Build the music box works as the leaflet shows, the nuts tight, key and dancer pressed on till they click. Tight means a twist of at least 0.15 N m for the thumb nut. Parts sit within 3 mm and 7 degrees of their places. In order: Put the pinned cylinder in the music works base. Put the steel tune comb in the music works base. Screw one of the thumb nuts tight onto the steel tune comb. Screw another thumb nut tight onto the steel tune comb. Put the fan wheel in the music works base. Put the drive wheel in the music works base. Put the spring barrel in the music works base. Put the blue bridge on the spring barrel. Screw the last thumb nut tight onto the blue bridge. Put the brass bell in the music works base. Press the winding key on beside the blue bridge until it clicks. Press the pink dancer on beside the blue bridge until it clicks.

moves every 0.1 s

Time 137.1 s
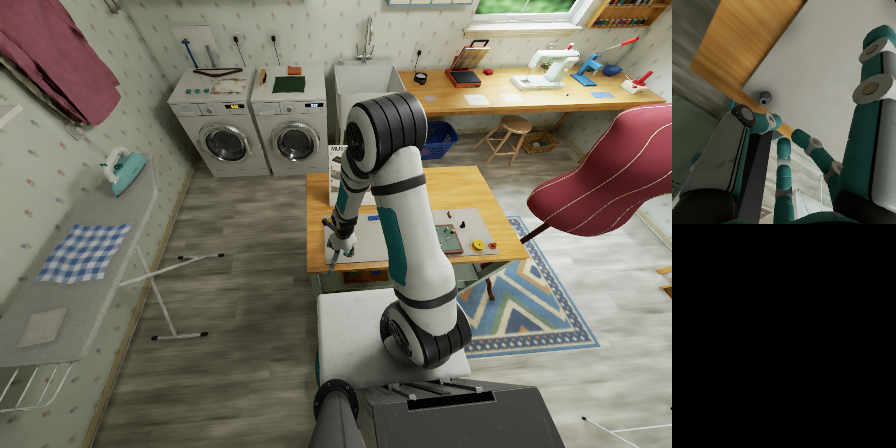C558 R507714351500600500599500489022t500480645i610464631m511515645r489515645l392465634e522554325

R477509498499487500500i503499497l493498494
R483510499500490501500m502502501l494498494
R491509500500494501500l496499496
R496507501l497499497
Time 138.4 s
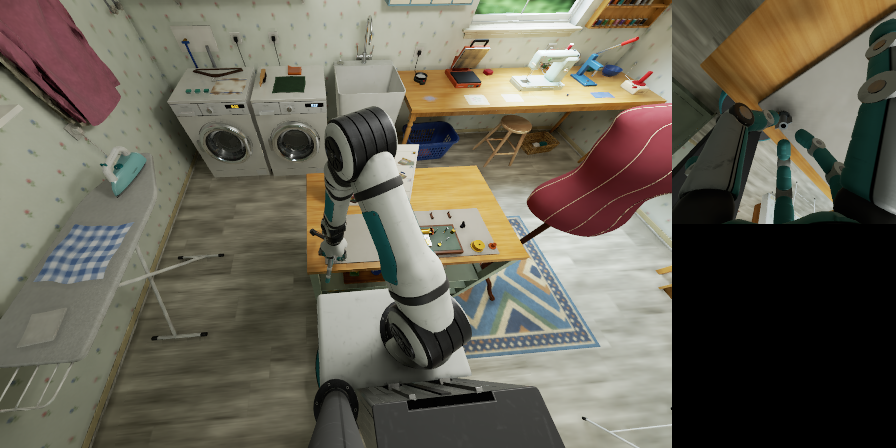C558 R499723349501600500600499510030t500477646i613463629m513518646r487518647l389464631e514561328

R501513501t500504500m497496500r503496500
R501509502
R502506501t500504500m497496500r503496500
R502504501t500504500m497496500r503495500
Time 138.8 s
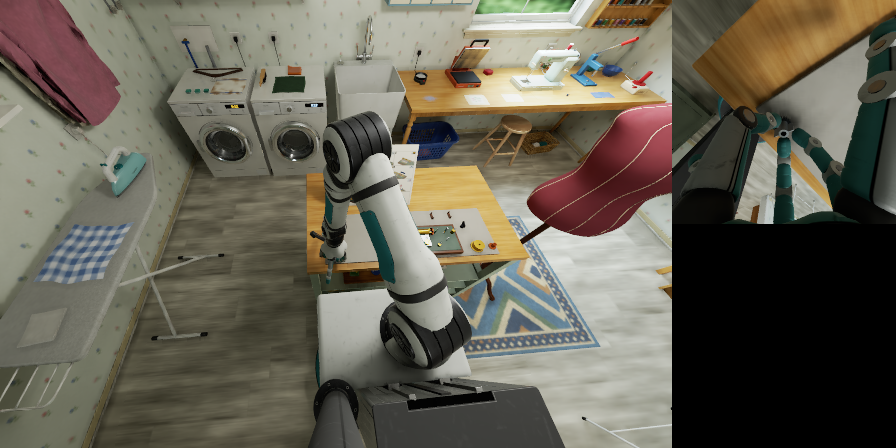C558 R500727349500600500599500510020t500481646i613463629m511514647r490514647l391464633e513565331

Rt500504500m497496500r503496500
Rt500504501m497496500r504495500
Rt500504501m497496500r504495500
Rt500505500m497496500r504495500
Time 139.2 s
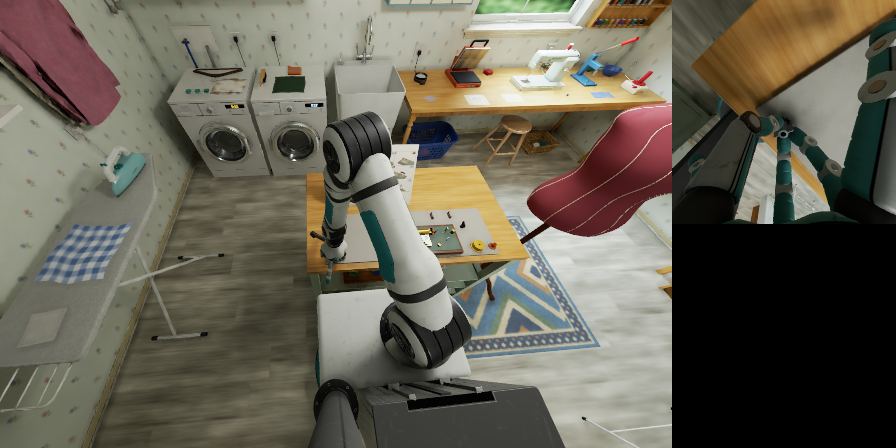C558 R500727349500600500599500510010t500486647i613463629m508510647r493509648l392464633e513565331

Rt500506499m497495499r504494500
Rt500501499m497497499r501499498
R501501501t500505497i499500501m497497497r504495496l496499497
Rt500508495i497501503m496495496r505493494l499500499
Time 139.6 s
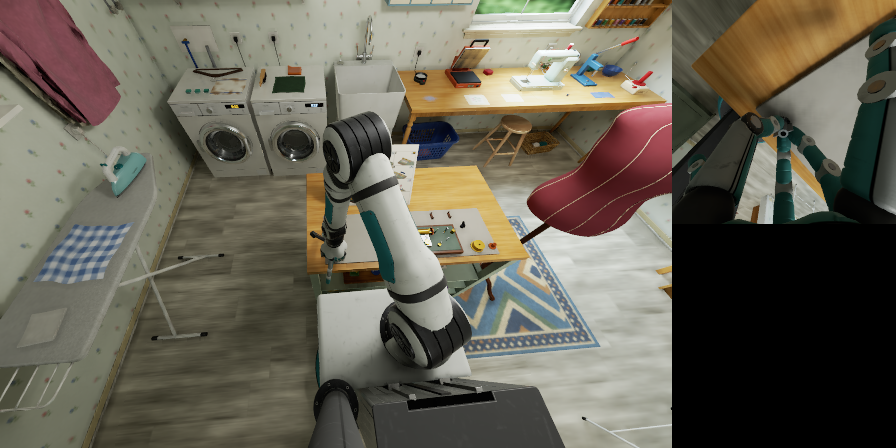C558 R500727349500600500599500510007t500487647i612464629m507509647r494508648l390464632e513565331

R501500501i494502505l503501503
R501498501t500507496i494502505m497496497r504495496l506502505
R502495501i494502505l506502505
R503489501i494502505r504495497l506502504
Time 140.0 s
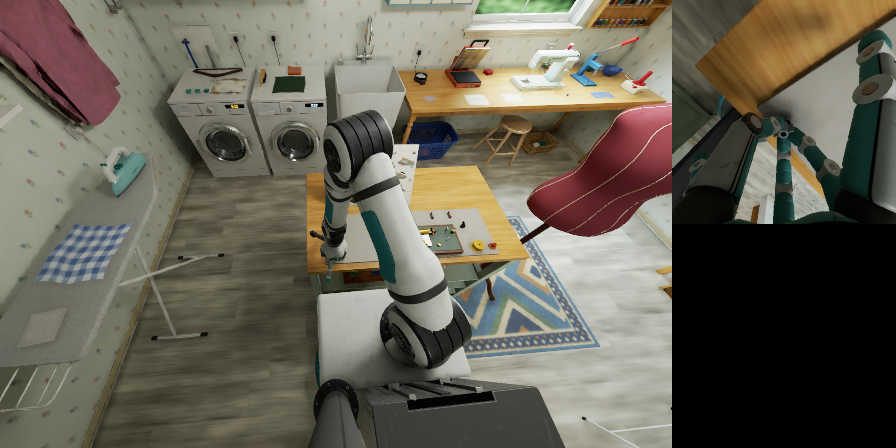C558 R500725349500600500599500510007t500487647i606466635m507509647r494508647l395466636e513564330

R509476503499497500500t500506497i494502504l504502503
R519465505499494500500i494502504l504501503
R537469507500488500500i494502504l505502503
R553480510500483500500i495502503r504494496l504501503
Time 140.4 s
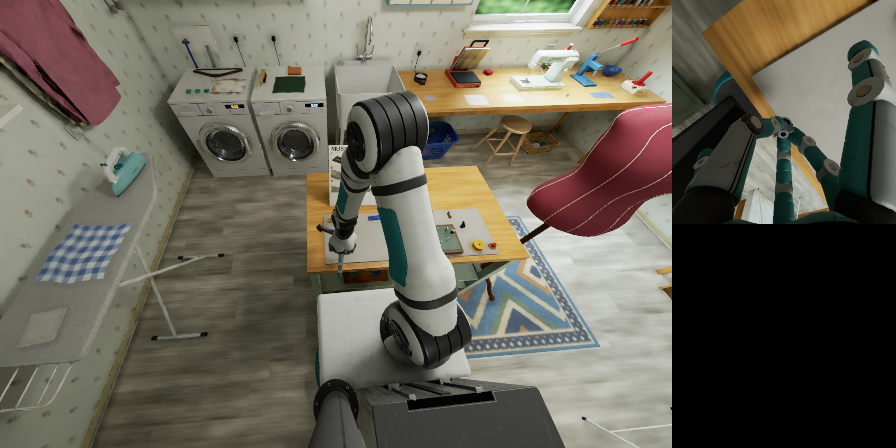C558 R511712351500600501597500524007t500487647i599468640m507509647r494508648l401468640e522553325

R561489512499481500500t500507496i494502503m497495497r505493496
R563493513499480500500t500508496i494502503m496494497r505493495l503501502
R563496511500480499500i495501503l501500501
R563498511500480499500i497501502m496494496
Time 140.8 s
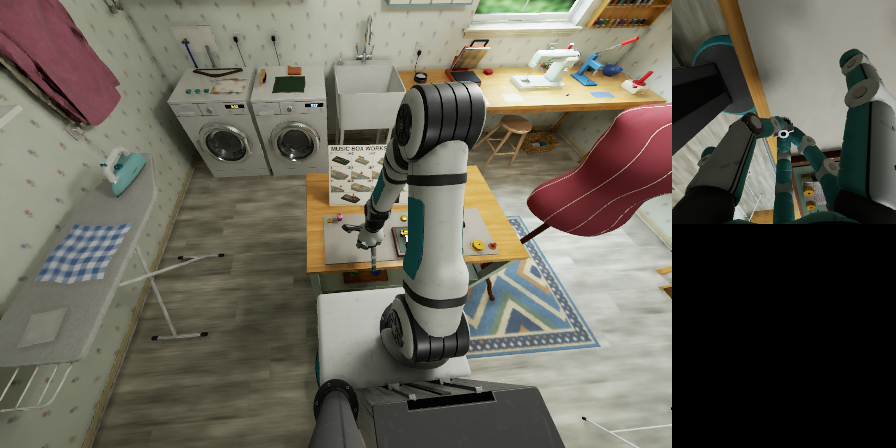C558 R537708355500600500586500551006t500487647i593470643m507509647r494508647l403468642e540549326

R564499512500479499500i497501502
R564500513500479499500t500509495i497501502l498499498
R564501512500478499500
R564501512500478499500
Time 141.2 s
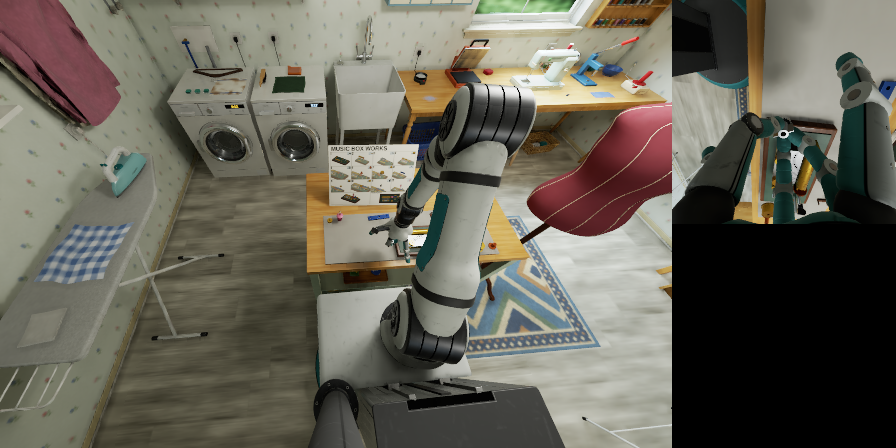C558 R564708360500600500565500576006t500487647i590471645m507508646r494508647l404468643e558550326

R564501512500477499500
R564502512499476499500
R564502513499474499500
R563502513500473500500
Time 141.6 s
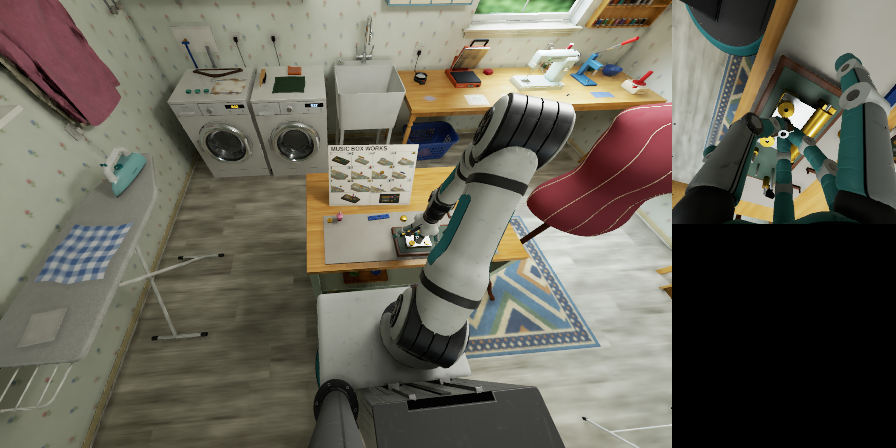C558 R592707364499600500533500594006t500487647i589471645m507509646r494508647l405469643e573554325

R563503513500473500500
R562504512500473499500
R556505511500475499500
R548505510500478499500
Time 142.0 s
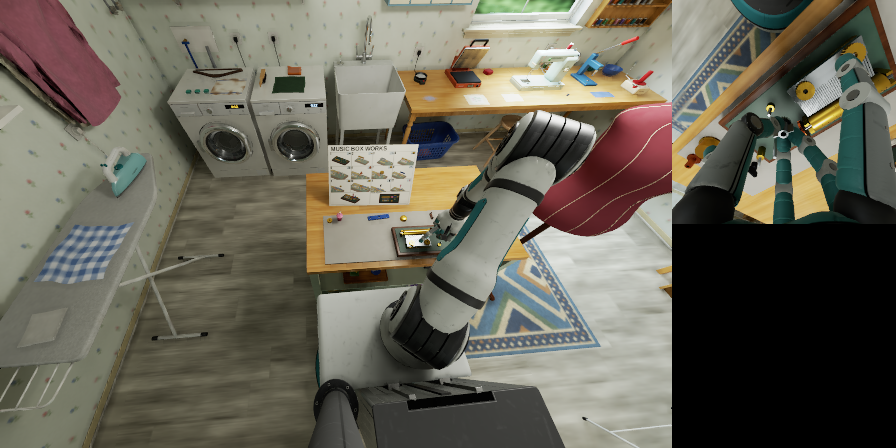C558 R616708369499600500495500600006t500487647i589471645m507509646r494508647l405469643e586561325

R538505508500482499500
R529506506500486499500
R519508504500491499500
R511508503500495500500t500507496m496496497r504494496l495499497
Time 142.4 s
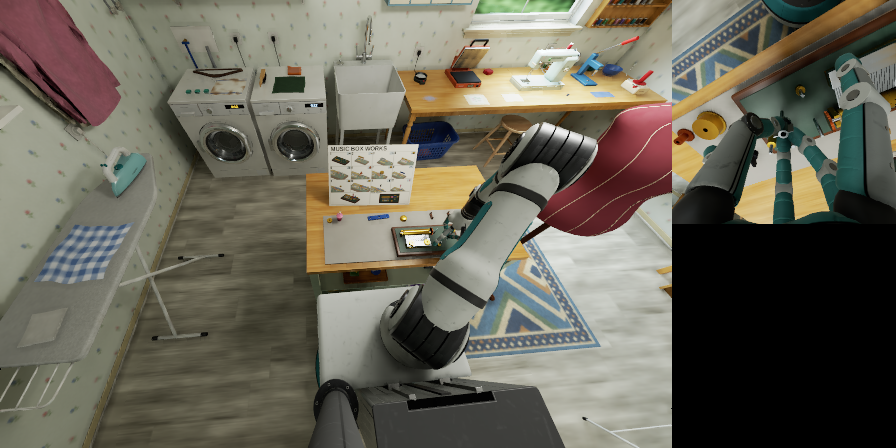C558 R627711370500600500477500597006t500487647i589471645m507509646r494508647l405469643e592566325

R505507502500498500500t500506497i501500499m497497498r504495497l494499496
R503505502i502499499
Ri503499498l496499497
Ri503499498m497496498l496498497
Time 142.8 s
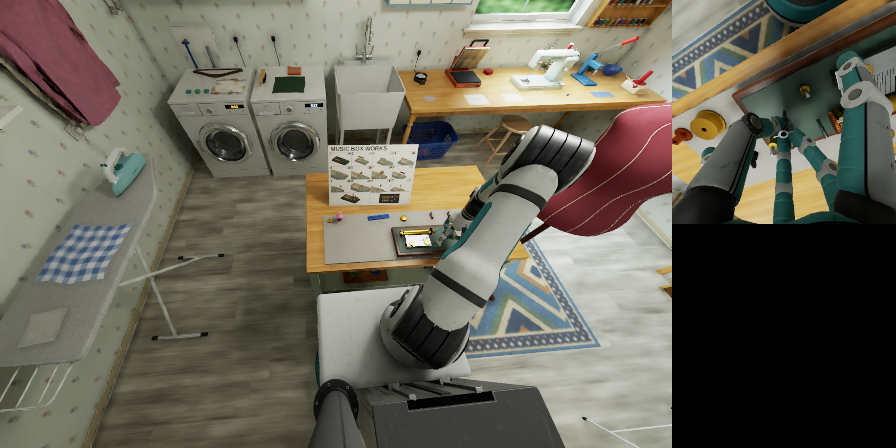C558 R628712371500600500476500597007t500487647i591470644m507509647r494508647l403469642e593568325

hold
hold
R501504501
R500505502
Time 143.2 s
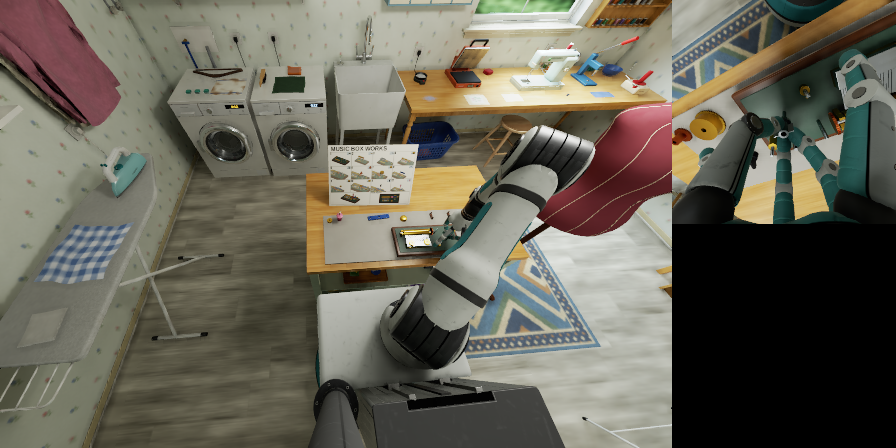C558 R628713371500600500476500597007t500487647i593470643m507509647r494508647l401467641e593568326

R500506502
R501506501
R502506501
R502505502
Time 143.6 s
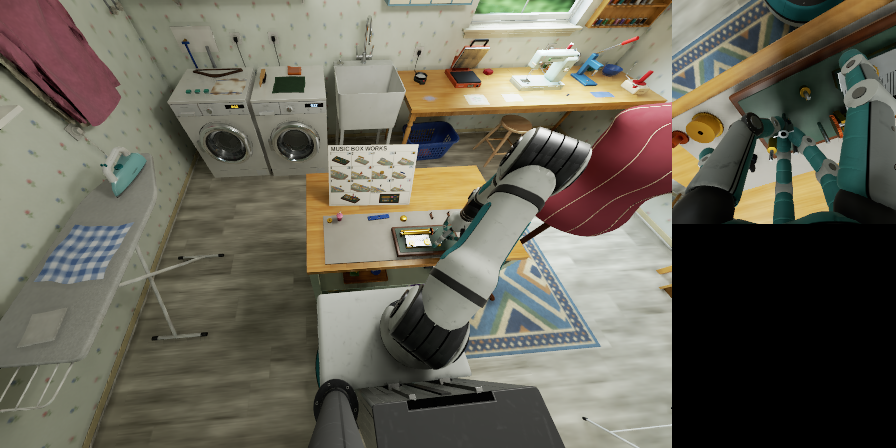C558 R628714371500600500476500597007t500487647i593470643m507509647r494508648l401467641e594570326

R501504501
R501503501
hold
hold
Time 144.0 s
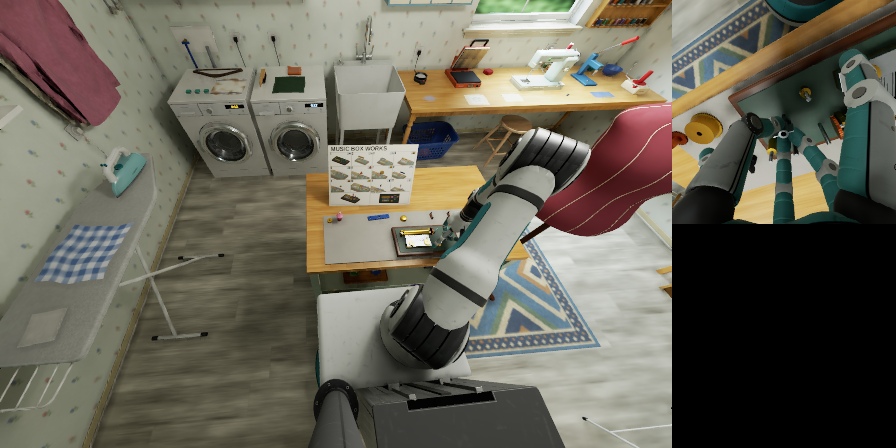C558 R628715371500600500476500597007t500487647i593470643m507509647r494508648l401467641e594570326

R501507501
R501512501
R501513501
R501511501i501500500m497495497r504494496
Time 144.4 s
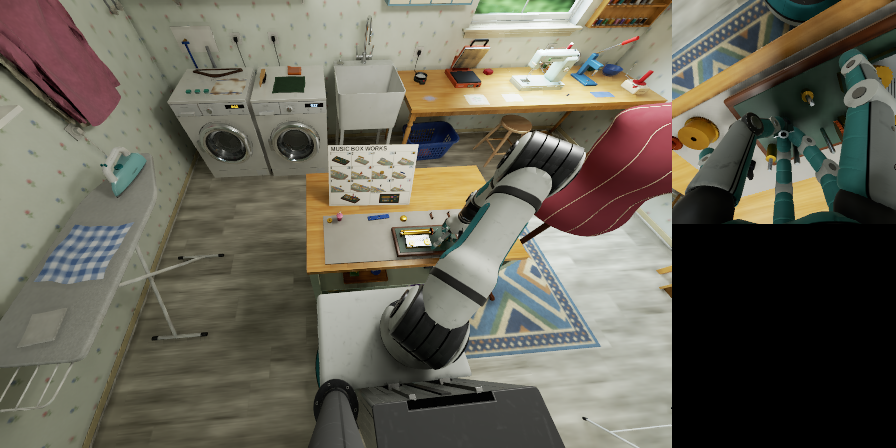C558 R628719371500600500476500597007t500487647i593470643m507509647r494508648l401467640e595572327

R501509501
R501507501t500505498m498496498r503495498
Rt500502499i499500500m499499499r501498499l499500499
Rt500499500m500501500r500501500l499500500
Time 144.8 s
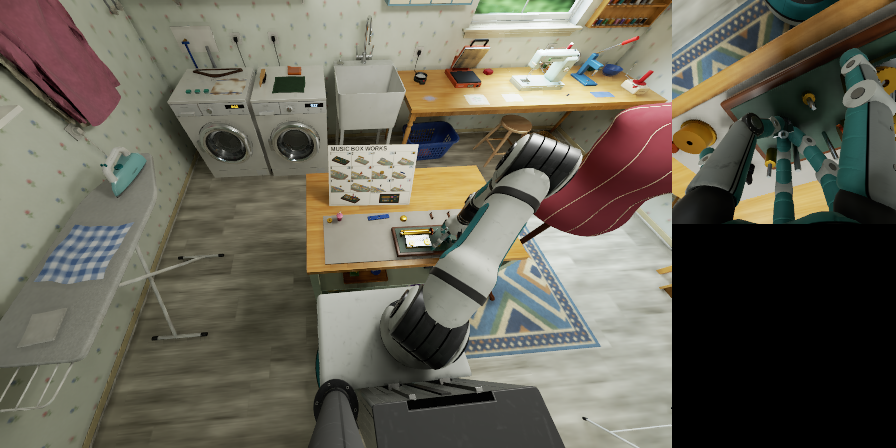C558 R628720371500600500476500597008t500487647i593470643m507509647r493509648l402468641e595574328

hold
Rt500499500m501501500r500501500
Rt500499500r499501500
Rt500497500m502503500r498502500l501500501
Rt500496500i507498497m503504500r496505499l496498497
